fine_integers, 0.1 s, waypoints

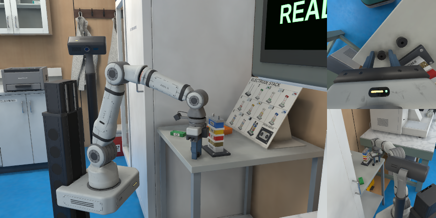R 537 -62 12, 0 0 -100, 12 99 0, 40. Base. Camera 776 -1106 430, -33 92 -21, 94 34 -2
53749,-6154,1211,-1906,-31321,45,4023,0,0,0

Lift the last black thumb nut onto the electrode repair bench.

53834,-6117,1987,-1771,-31324,58,4031,-2,4,5
